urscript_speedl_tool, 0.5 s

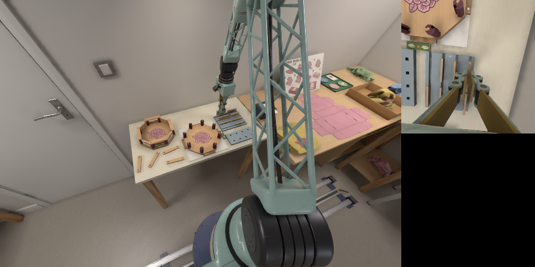R 153 731 817, 0 100 0, -34 0 94, 5. Camera 807, 0 78 63, 100 0 0

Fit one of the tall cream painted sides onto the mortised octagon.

speedl(in_tool([0.139, -0.115, -0.095, 0.00, 0.00, 0.40]), a=5)
rq_move(255)
